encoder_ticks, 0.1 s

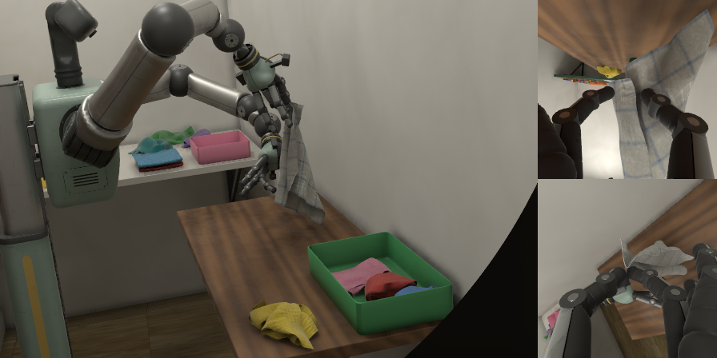R joints 147 42 -113 121 -65 11 -60, 552 -144 360, 58 17 -79, -47 -73 -50, 0, tips 0 -11 144, 23 78 145, 0 7 146, -23 77 145. L joints 95 30 -108 93 -21 33 -19, 539 -90 134, -15 -84 -53, 98 -18 0, 30, tips 0 25 145, 23 -102 129, 0 -23 147, -23 -101 131. Torso joints 651. Base. Camera -3 -1859 686, 27 92 -27, 95 -30 -9
3724,2527,760,3421,1311,2170,1370,0,0,-11,144,23,78,145,0,7,146,-23,77,145,3124,2389,818,3108,1814,2420,1830,30,0,25,145,23,-102,129,0,-23,147,-23,-101,131,651,0,0,2048

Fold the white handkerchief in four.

3725,2527,760,3421,1311,2171,1371,0,0,-4,142,23,78,145,0,-5,141,-23,77,145,3118,2362,823,3091,1813,2421,1831,30,0,24,145,23,-102,129,0,-23,147,-23,-103,129,651,0,0,2048
